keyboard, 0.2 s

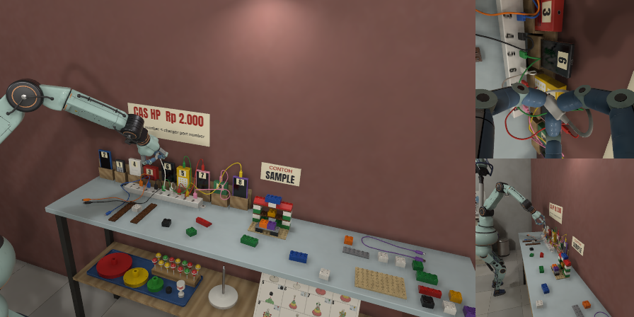R -330 596 1375, 19 75 63, 66 -58 48, 14, tips 0 -19 134, 12 5 130, -12 5 130. Base. Camera 829, 1 39 92, 100 -4 0

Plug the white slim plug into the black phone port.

> d7 w30 i2 q8 l8 x14
